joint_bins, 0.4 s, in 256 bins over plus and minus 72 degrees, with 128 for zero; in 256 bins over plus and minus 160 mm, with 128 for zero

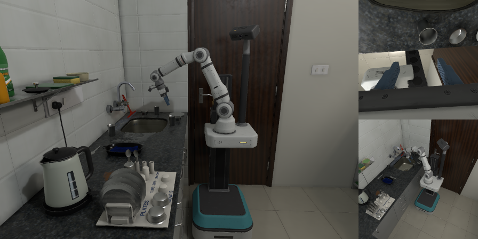R joints 105 20 98 -15 80 -16, -114 -418 1051, -17 36 -92, -98 -12 13, 72. Torso joints 468. Base. Camera 1587 -224 1419, -96 -6 -29, -6 100 -2

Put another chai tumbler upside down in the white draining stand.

123 156 117 112 136 109 167 128 128 128 128
